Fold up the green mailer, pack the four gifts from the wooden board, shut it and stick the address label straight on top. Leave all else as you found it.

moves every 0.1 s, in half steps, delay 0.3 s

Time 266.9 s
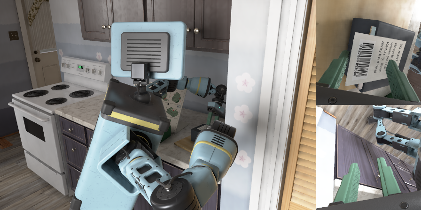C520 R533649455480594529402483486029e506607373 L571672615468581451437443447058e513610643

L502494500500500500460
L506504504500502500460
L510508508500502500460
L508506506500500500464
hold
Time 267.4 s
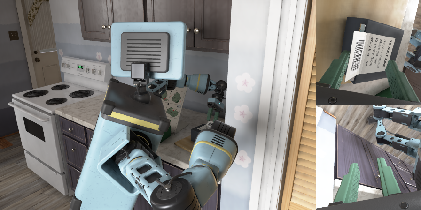C520 R533649455480594529402483486029e506606373 L571666615468581451437443447050e512608643

hold
hold
hold
L490482492496500504500
L483460485492500510500
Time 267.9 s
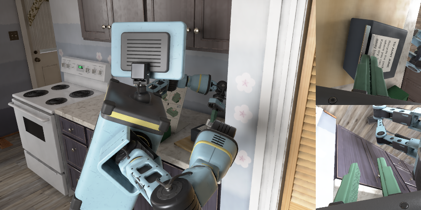C520 R533649455480594529402483486029e506606373 L572667617468581451437443447000e514609642

L473446477489502512500
L471440477492502510500
L471434479494506508500
L469434475494516504500
L454448456498538492500
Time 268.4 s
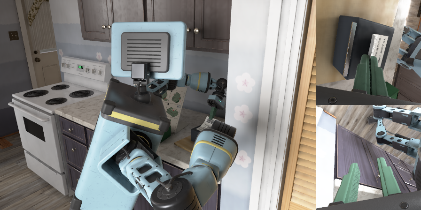C520 R533649455480594529402483486029e506606373 L569660614464577448440438450000e513607642

L439464439503560482500e484470501
L429470433505570478500e486464497
L429472431505574476500
L433474433505574476500
L437476435503574476500
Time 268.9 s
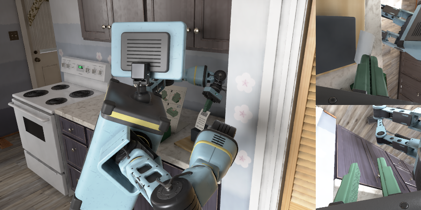C520 R533648455480594529402483486029e506606373 L558645604453577458427439470000e508601644

L452482446501574480500
L472488461499574486500
L493496478494576492500e527484473
L508504490492576496500
L516506497490576498500e525494477
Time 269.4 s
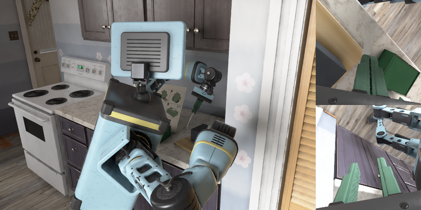C520 R533649455480594529402483486029e506606373 L541638586454589494414457527000e508592641

L518506497490576498500e517484477
L518506495492576496500e511478478
L518506493492576496500e509480480
L518506495492578498500e507488486
L520506495492578498500e506500494
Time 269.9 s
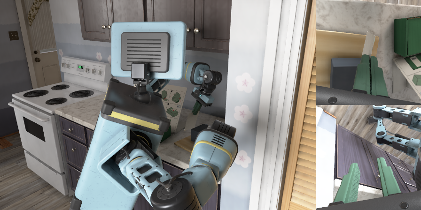C520 R533649455480594529402483486029e506606373 L543639583464591518452465581000e515589634

L520504493490576496500e504506500
L520506491490576496500e500508506
L520508491492576496500
L518506491492572496500
L512502493496544498500
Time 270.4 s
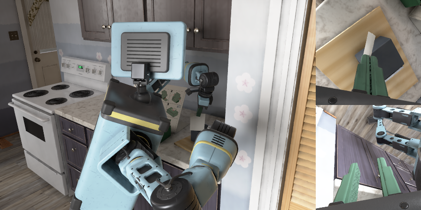C520 R533648455480594529402483486029e506606373 L548640581485594530518473594000e517587631

L504500498498514500500
hold
L500500500500500500500
B499500501
B497502506
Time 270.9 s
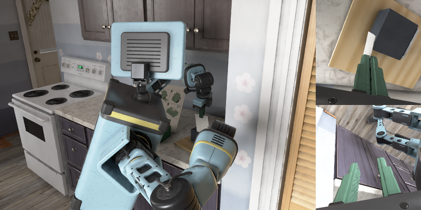C520 R533648455480594529402483486029e506606373 L552641579501596529561477576000e517590633

B494504515
B489506527
B484509538
B479511548
B476513556
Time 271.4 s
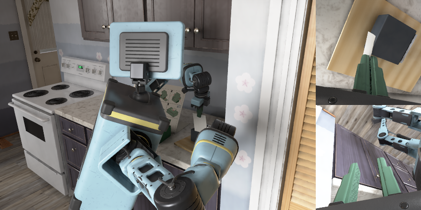C520 R533649458479594528403483483029e507606375 L548641583500596529558477578000e513590634

B473514563
B470515569
B468516574
B466517577
B466517578
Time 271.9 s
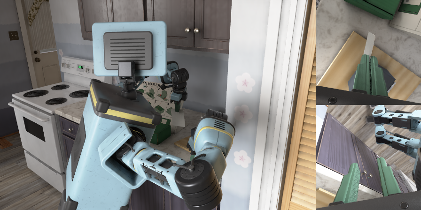C520 R529649480473594523409483463029e520606392 L518641605494596528541477588000e476590647

B466517578
B467516576
B469516572
B472515567
B474513560
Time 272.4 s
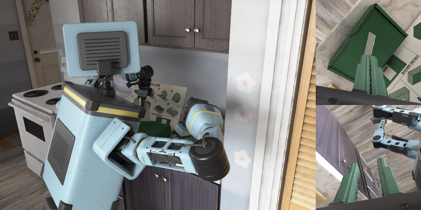C520 R515648508468594514423483438029e532606421 L468641625486596525514477596000e417590653

B477511552
B482510543
B486508533
B491505523
B496503512
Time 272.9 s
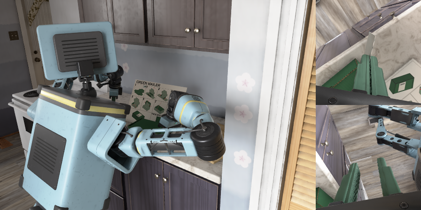C520 R499648526466594507439483422029e536606447 L426641629481596521491477597000e367590644

hold
hold
hold
hold
R500500508 L506502500504504500500
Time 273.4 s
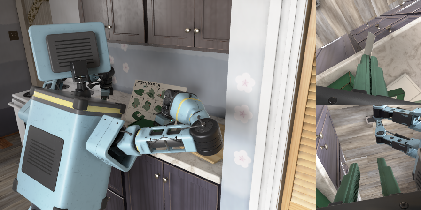C520 R495649531465594505444483419029e536606455 L416641629480596520485477596000e353590639

R506506548502500498500 L542512510522518495500
R514512595504500496500 L581522518540534490500
R517516615504500496500 L601526521551542488500
R515514619506500496500e507462604 L605524521553544488500
R513514617506500496500e501470602 L605520519553546486500
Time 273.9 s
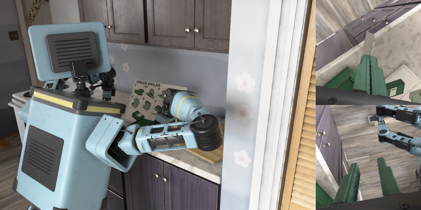C520 R496649538466594506444485419029e537604459 L422643630485593533494466594000e357589639

R513514617506502496500e497482602 L603520515553546486500e577502485
R513514619508502496500e492490600 L604520513553544486500e577504483
R515512619508500496500e486494597 L604518509549542486500e575510481
R515514617506500496500e482500597 L590520496537532490500
R515514617506500496500e478510597 L575520481522520495500
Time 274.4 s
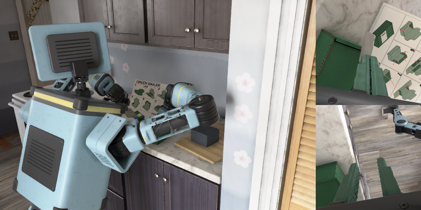C520 R500654570469595510443490418029e539596488 L451649635516567573522426563000e379588637

R515512619506502496500e472512597 L563518471510510496500
R515516617506502496500e466514597 L554520466
R515512619508500496500 L533510477
R513516609506500496500
R507504568
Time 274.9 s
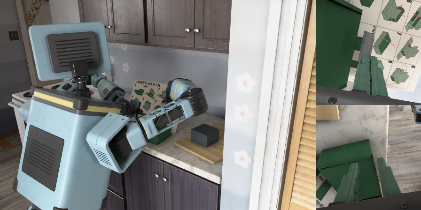C520 R504657601472595514443495418029e533597516 L472654631536546581527412539000e398592631

R501502524
hold
hold
hold
L500502502
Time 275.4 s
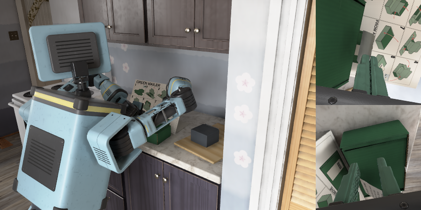C520 R507660620474595517443499418029e525602534 L475655630536547581527412539000e402594629

L500502502
R502500500 L502502502
hold
hold
R500500502
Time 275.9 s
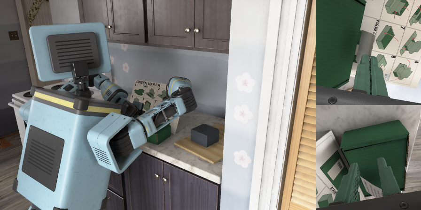C520 R507660620474595517443500418029e525602534 L475656630536547581527412539000e402594629

hold
R496504504 L504510500
R492514508500500498500 L514532501502498502500
R487520511 L514546499
R487522511498500498500 L504550492500498500500
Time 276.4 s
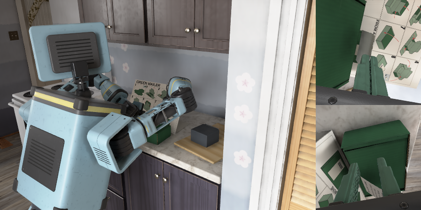C520 R507660620474595517443500418029e525602534 L475656630536546581527412539000e402594629

R487522511498500496500 L493544488
R485522511498500496500 L491538486
R471518521498500498500 L491534488
R448516538498500498500 L491532488
R432514547498500496500 L492522492
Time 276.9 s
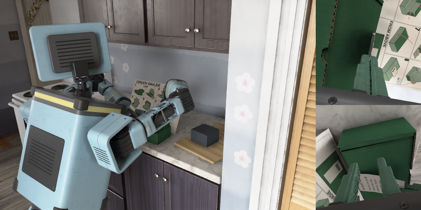C520 R504665623477596516443500418029e522604537 L476667628535546582527412539000e408602628

R426514549498500496500 L496510496
R440516539498500496500
R465526524
R483532511
R490534508e488510509
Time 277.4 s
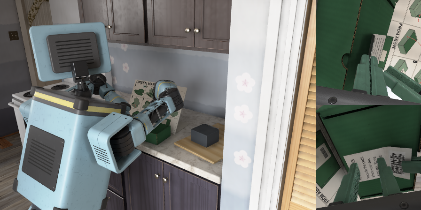C520 R488669634480597514443500418029e512607549 L475673626535546582527412538000e410606628

R492526506e490508508
hold
hold
hold
R498514500
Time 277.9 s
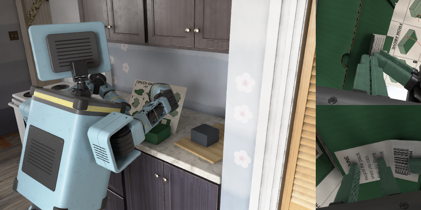C520 R484675637481597514443501418028e506610554 L475673626535546582527412538000e410606628

R498518500
hold
L500498500500500500516
L502494502
L502488502
